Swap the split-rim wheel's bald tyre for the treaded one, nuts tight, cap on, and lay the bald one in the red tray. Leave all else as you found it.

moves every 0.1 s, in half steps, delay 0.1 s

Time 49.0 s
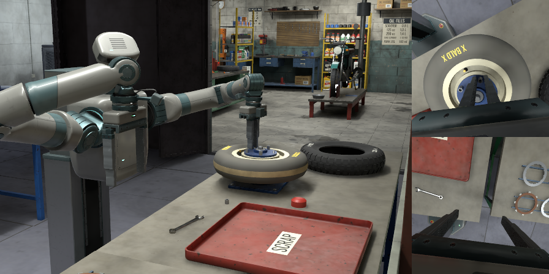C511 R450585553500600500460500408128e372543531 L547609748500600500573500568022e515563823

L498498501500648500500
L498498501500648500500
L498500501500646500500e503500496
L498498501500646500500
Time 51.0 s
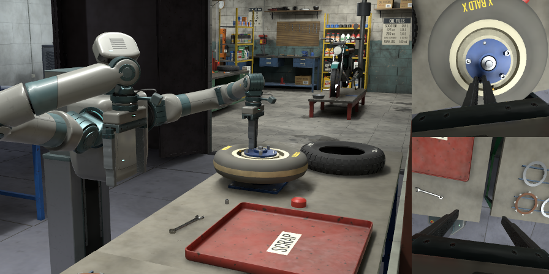C511 R450585553500600500460500408128e372543532 L547609747500600500462500407012e516565823

L498498501500356500500e498490501
L498498501500354500500
L498498501500352500500
L498498501500352500500
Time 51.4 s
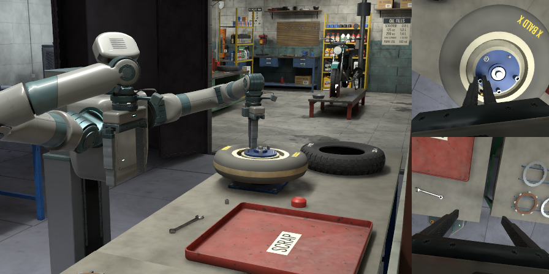C511 R450585553500600500460500408128e372543532 L547609748500600500539500408012e515564823

L498498501500352500500
L498498501500352500500
L498498501500352500500
L500498500500352500500
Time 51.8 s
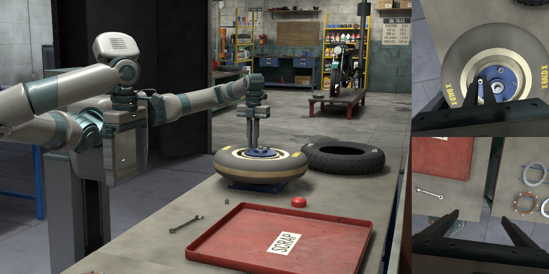C511 R450585553500600500460500408128e372543532 L547609748500600500593500464012e515564823

L500498500500352500500e500494500
L500498500500352500500
L500498500499352498500
L500498500499352498500
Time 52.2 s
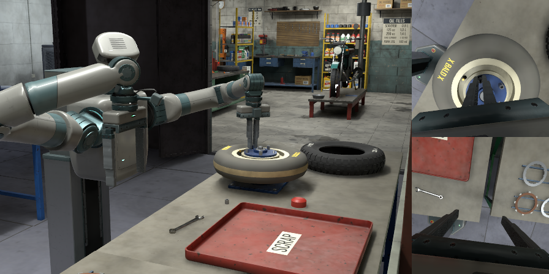C511 R450585553500600500460500408128e372543532 L547609748500600500591500542012e515563823

L500498500499352498500
L500498500499352498500e498494501
L500498500500352500500
L500498500500352500500
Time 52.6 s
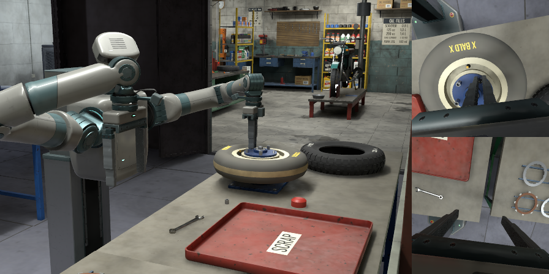C511 R450585553500600500460500408128e372543532 L547609748500600500532500595012e515563823

L500498500500352500500
L500498500500352500500
L500498500500352500500e500496500
L501498502500352500500
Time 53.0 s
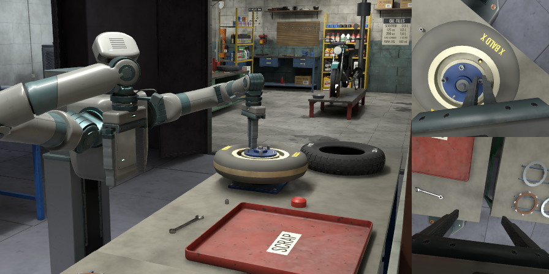C511 R450585553500600500460500408128e372543532 L547609747500600500454500589012e515563823

L501498502500352500500
L501498502500358500500
L501498502500396500500
L501498502500440500500
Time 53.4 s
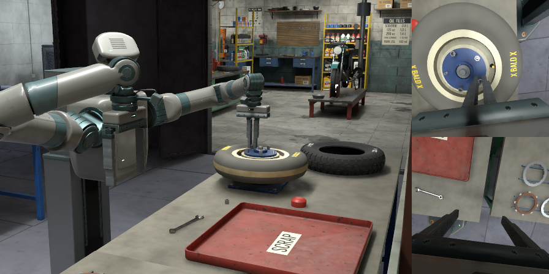C511 R450585553500600500460500408128e372543532 L547609747500600500405500530012e515562823

hold
hold
hold
hold
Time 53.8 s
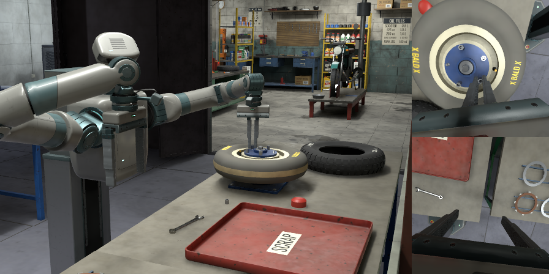C511 R450585553500600500460500408128e372543532 L547609747500600500401500513012e515562823

L498498501
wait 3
L499498503500502500510
L499498503500510500500
L499498503500546500500
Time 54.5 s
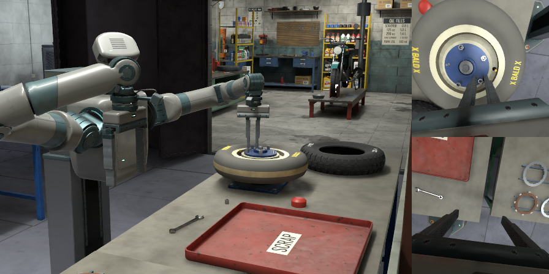C511 R450585553500600500460500408128e372543532 L547609747500600500401500513022e515562823

L498500501500588500500
L498500501500622500500
L498500501500638500500
L498498501500644500500
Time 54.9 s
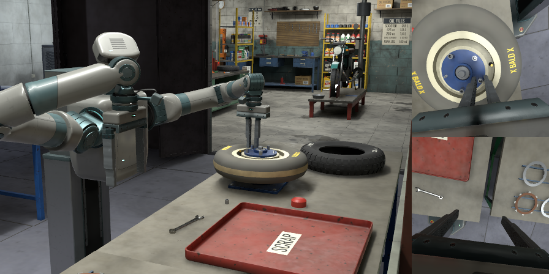C511 R450585553500600500460500408128e372543532 L547609748500600500417500556022e515563823

L500498500499646498500e500500500
L498498501499648498500
L498498501499648498500
L498498501500648500500
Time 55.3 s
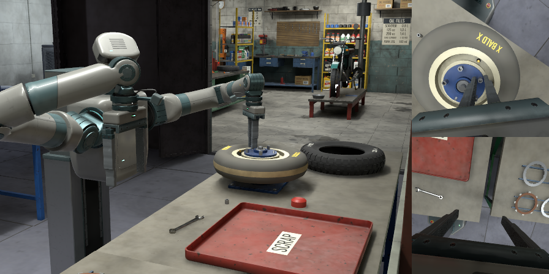C511 R450585553500600500460500408128e372543532 L547609748500600500482500598022e515563823

L498500501502646499500
L498500501500646500500e503498496
L498498501500646500500
L498498501500648500500
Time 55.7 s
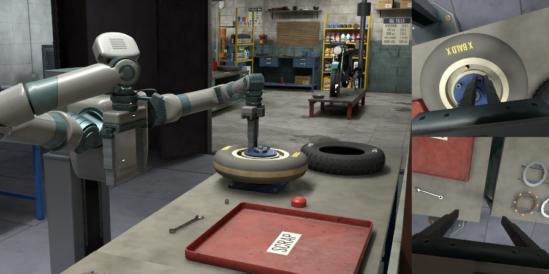C511 R450585553500600500460500408128e372543532 L547609748500600500549500587022e515564823

L498498501500648500500
L498498501500648500500
L498498501500646500500
L498498501500646500500e500498500
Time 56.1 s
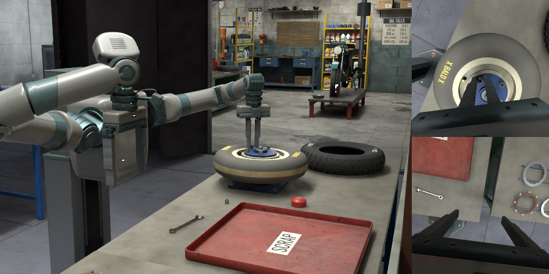C511 R450585553500600500460500408128e372543532 L547609748500600500599500515022e515564823

L498498501500646500500
L498498501500648500500
L498500501500648500500
L498500501500648500500
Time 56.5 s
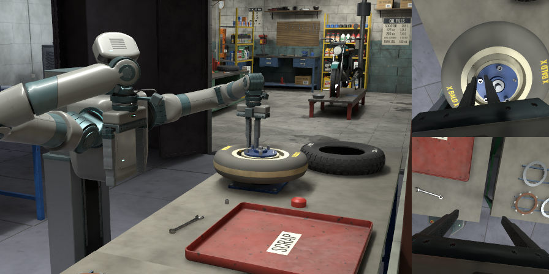C511 R450585553500600500460500408128e372543532 L547609748500600500580500440022e515564823

L500500500500648500500
L498498501500646500500
L498498501500646500500e503500496
L498498501500646500500
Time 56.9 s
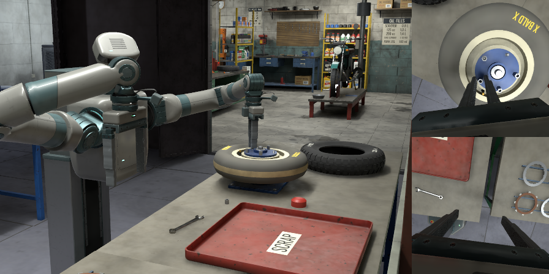C511 R450585553500600500460500408128e372543532 L547609748500600500512500401022e516565823

L498498501500640500500
L498498501500604500500
L498498501500562500478
L498498501500528500500
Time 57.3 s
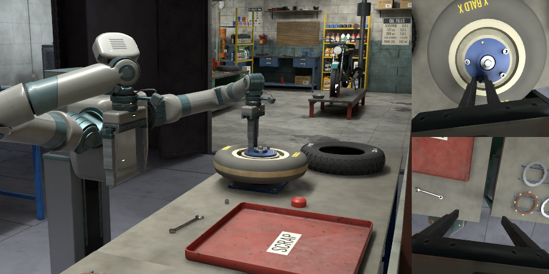C511 R450585553500600500460500408128e372543532 L547609748500600500450500414022e516566823

L498500501502504499500
L498498501500460500500
L498498501500414500500
L498498501500378500500e500496500
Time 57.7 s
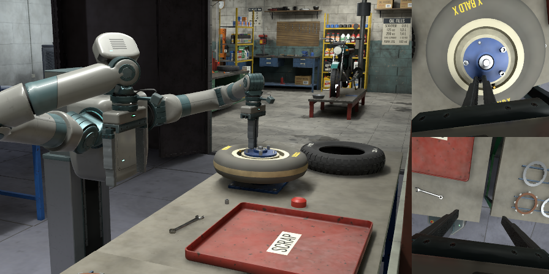C511 R450585553500600500460500408128e372543532 L547609747500600500444500417012e516566823

L498498501500360500500
L498498501500354500500
L498498501500352500500
L498498501500352500500e500496500
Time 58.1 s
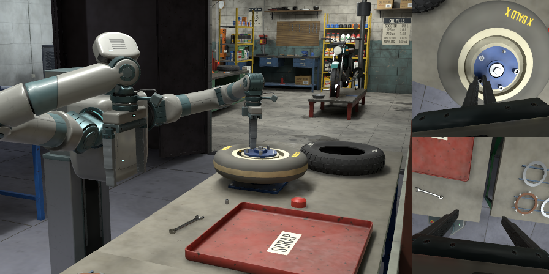C511 R450585553500600500460500408128e372543532 L547609747500600500520500402012e516565823

L498498501500352500500
L498498501500352500500
L498498501500352500500
L498498501500354500500e498490501
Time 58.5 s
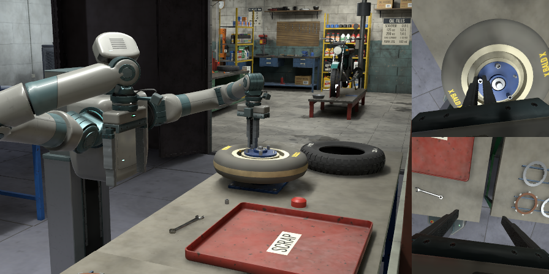C511 R450585553500600500460500408128e372543532 L547609748500600500585500447012e516565823

L500498500500354500500
L500498500500352500500
L500498500500352500500
L500498500499352498500
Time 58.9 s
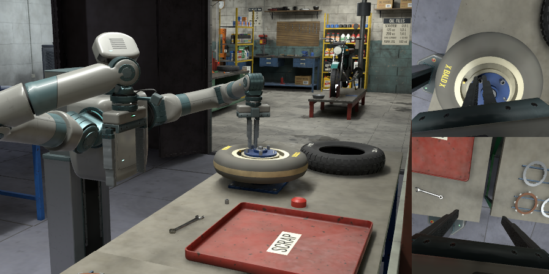C511 R450585553500600500460500408128e372543532 L547609748500600500597500523012e515564823

L500498500499352498500
L500498500499352498500
L500498500499352498500
L500498500500352500500e500494500
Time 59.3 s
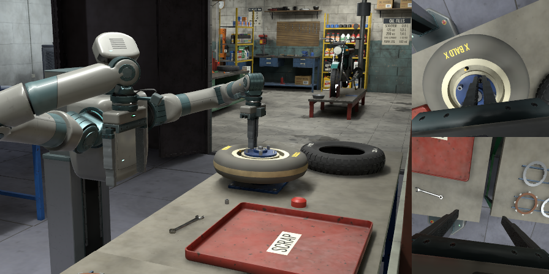C511 R450585553500600500460500408128e372543532 L547609748500600500550500586012e515564823

L500498500500352500500
L500498500500352500500
L500498500500352500500
L500498500500352500500
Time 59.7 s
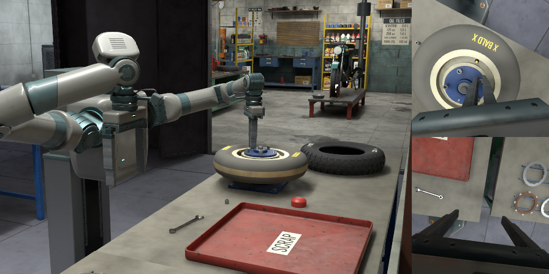C511 R450585553500600500460500408128e372543532 L547609747500600500483500598012e515563823

L500498500500352500500e500496500
L501498502500352500500
L501498502500360500500
L501498502500396500500
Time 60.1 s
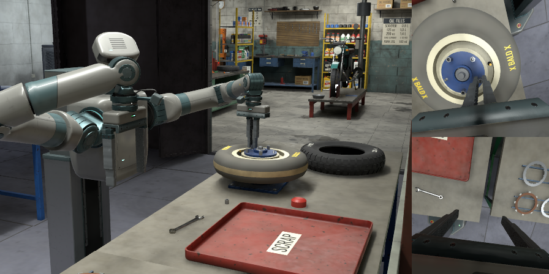C511 R450585553500600500460500408128e372543532 L547609747500600500417500556012e515563823

hold
L500500500500474500500
hold
hold
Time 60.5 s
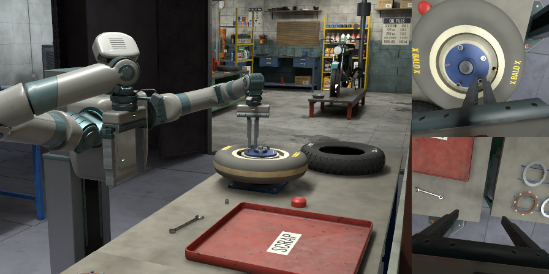C511 R450585553500600500460500408128e372543532 L547609747500600500401500513012e515563823

hold
L499500503500502500510
L499500503500510500500
L498500501500548500500
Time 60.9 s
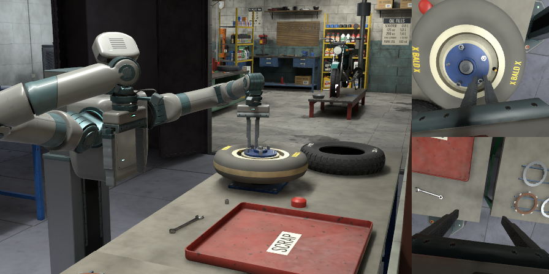C511 R450585553500600500460500408128e372543532 L547609747500600500401500512017e515563823

L498498501500590500500e500496500
L498496501500624500500
L498496501500638500500
L498498501500644500500
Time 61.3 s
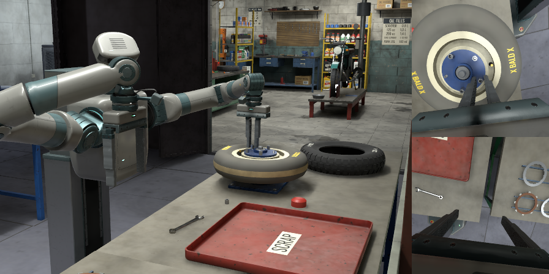C511 R450585553500600500460500408128e372543532 L547609748500600500412500548022e515563823

L498500501500646500500
L498500501499648498500
L498498501499648498500e501500497
L498498501500646500500
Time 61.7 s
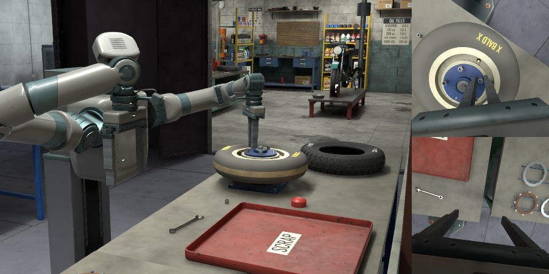C511 R450585553500600500460500408128e372543532 L547609747500600500482500598022e515563823

L498498501500646500500
L498498501500646500500
L498498501500648500500
L498498501500648500500e500498500
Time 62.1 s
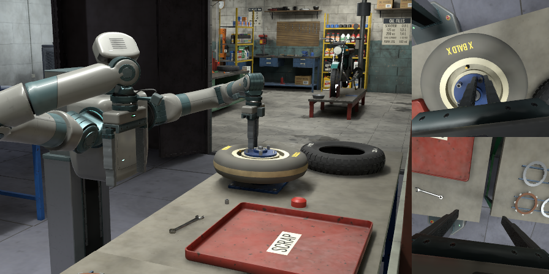C511 R450585553500600500460500408128e372543532 L547609747500600500558500582022e515564823

L498500501500648500500
L498500501500646500500
L498498501500646500500
L498498501500646500500
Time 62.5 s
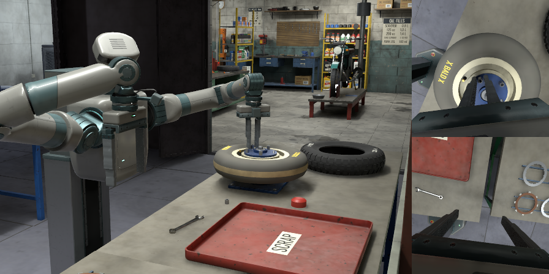C511 R450585553500600500460500408128e372543532 L547609747500600500599500515022e515564823

L498498501500648500500
L498498501500648500500
L498498501500648500500e502502499
L498498501500648500500
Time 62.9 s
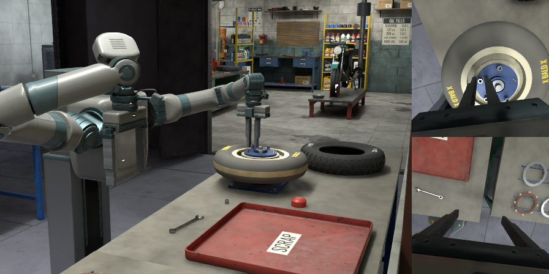C511 R450585553500600500460500408128e372543532 L547609748500600500580500439022e516565823

L498500501500646500500
L498500501500646500500
L500498500500646500500e502500499
L500498500500648500500
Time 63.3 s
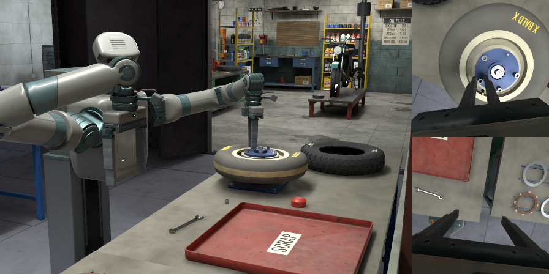C511 R450585553500600500460500408128e372543532 L547609748500600500512500401022e516565823

L498498501500640500500
L498498501500604500500
L498498501500562500478
hold
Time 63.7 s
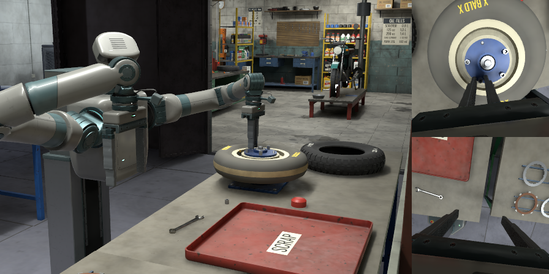C511 R450585553500600500460500408128e372543532 L547609747500600500446500416017e516566823

L498498501501504497500
L498498501499458498500
L498498501499412498500
L498498501500374500500e500496500
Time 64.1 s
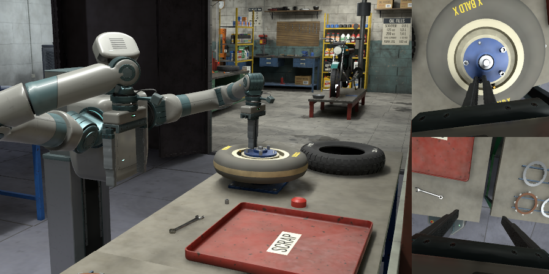C511 R450585553500600500460500408128e372543532 L547609747500600500444500417012e516566823

L498498501500358500500
L498498501500352500500
L498498501500350500500
L498498501500348500500e500496500
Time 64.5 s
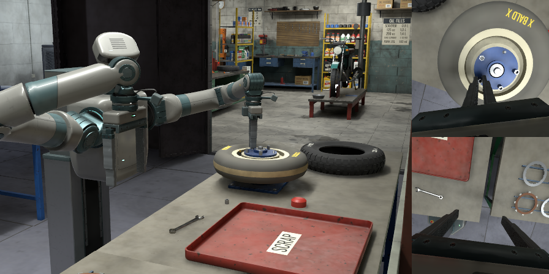C511 R450585553500600500460500408128e372543532 L547609748500600500522500402012e516565823

L498498501500348500500
L498496501499348498500
L498496501499348498500
L500496500499348498500e498490501
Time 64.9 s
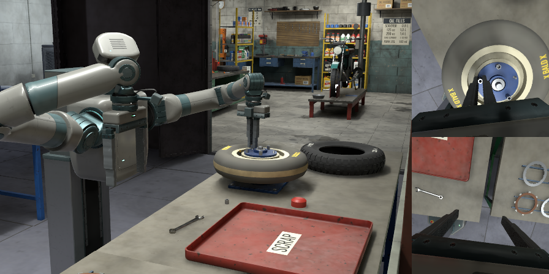C511 R450585553500600500460500408128e372543532 L547609748500600500586500450012e516565823

L500496500499348498500
L500496500499348498500
L500496500499348498500
L500496500499348498500
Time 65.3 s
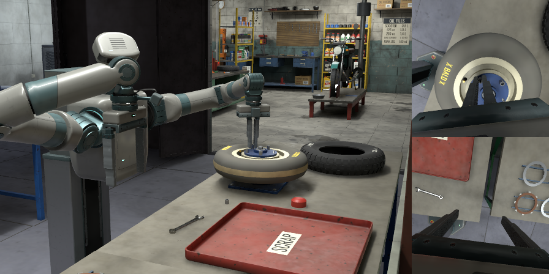C511 R450585553500600500460500408128e372543532 L547608748500600500596500530012e515564823

L500496500499348498500
L500496500499348498500
L500496500499348498500e498494501
L500494500500348500500
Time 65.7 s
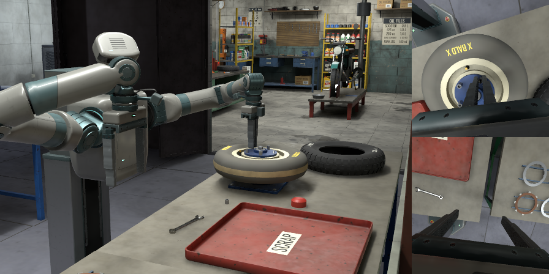C511 R450585553500600500460500408128e372543532 L547608748500600500543500590012e515564823

L500494500500348500500
L500494500500348500500
L500494500499348498500
L501494502500348500500e501492497
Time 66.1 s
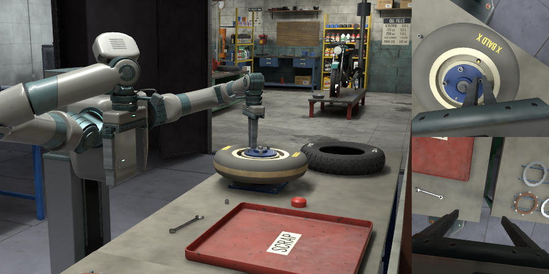C511 R450585553500600500460500408128e372543532 L547608747500600500463500593012e515563823

L501494502500356500500
L501494502502394499500
L498498501502438499500
L498500501
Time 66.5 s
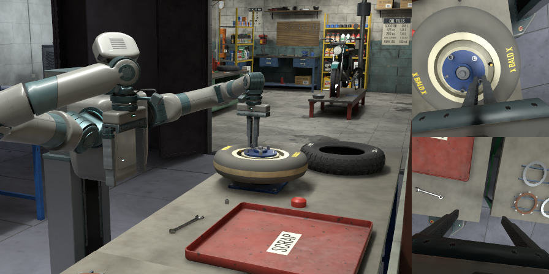C511 R450585553500600500460500408128e372543532 L547608747500600500413500550012e515562823

hold
hold
hold
L498488501499508498500
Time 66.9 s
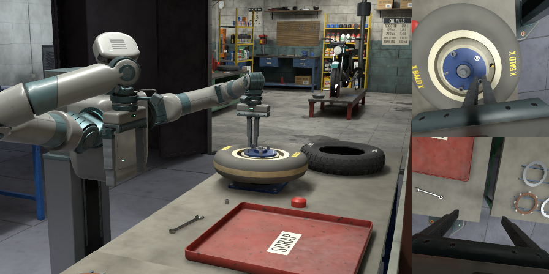C511 R450585553500600500460500408128e372543532 L547608747500600500408500539012e515562823

L498478501499518498500
L499462498500530500500
L499454494500540500500
L501456470500546500500
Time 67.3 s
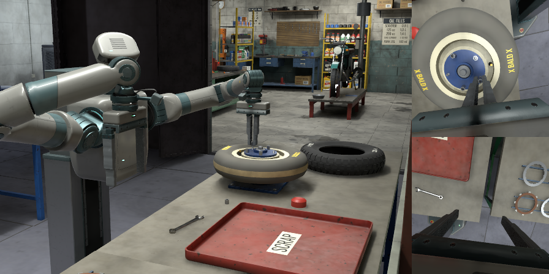C511 R450585553500600500460500408128e372543532 L547604747500600500413500549012e515562823

L501466445500548500500
L503480422500550500500
L503490409500550500500e561474431
L502496402500550500500e563478425
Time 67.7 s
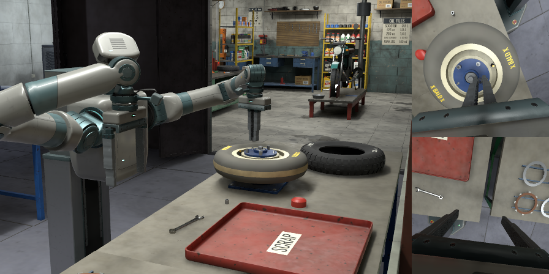C511 R450585553500600500460500408128e372543532 L548599739500600500428500570012e521559817

L502498402500550500500e561480422
L504498402500550500500
L504498402498550501500
L503498400497550499500
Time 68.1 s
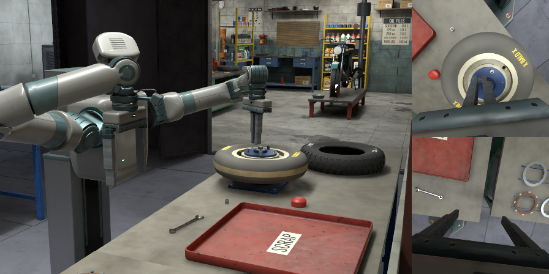C511 R450585553500600500460500408128e372543532 L549599723500600501450499587012e531556805

L503498400497550499500
L502498402499550498500
L504498402499550498500
L504498402500550500500e539484409
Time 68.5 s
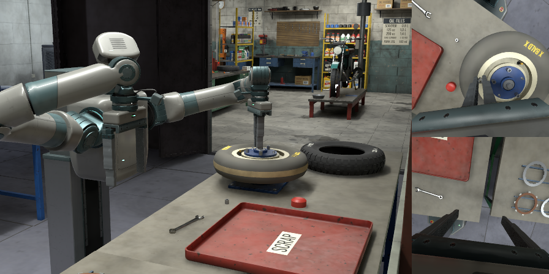C511 R450585553500600500460500408128e372543532 L549599707500600500476500597012e539554791

L504500402500552500500e531468410
L505500403500552500500e526468410
L505500403499550498500
L503504404497550499500
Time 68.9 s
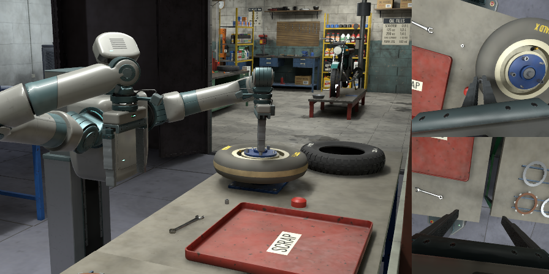C511 R450585552500600500460500408128e372543532 L550599692500600501504499600012e545550776

L503512404497550499500
L503526409497550499500
L504540415499550498500
L504556428499550498500
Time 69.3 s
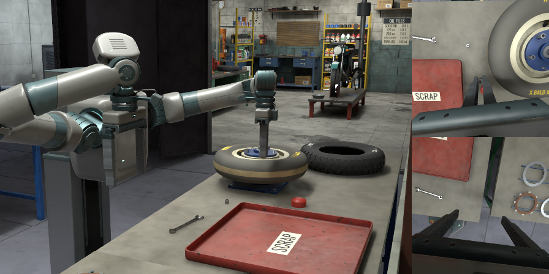C511 R450585552500600500460500408128e372543532 L551602676500600500531500595012e549550762

L502570443500550500500
L501584462498550501500
L501590475498550501500
L500594487497550499500
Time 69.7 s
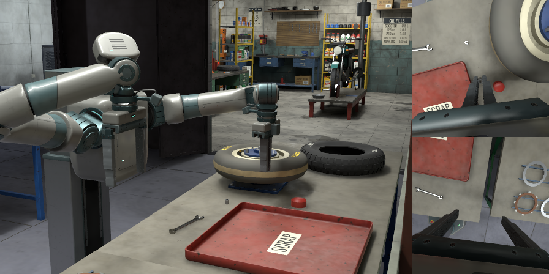C511 R450585552500600500460500408128e372543532 L551613667500600501556500583012e551556752

L500596496499550498500
L498596501499550498500e503550501
L499592503500550500500e503550501
L499582503500550500500e501544497
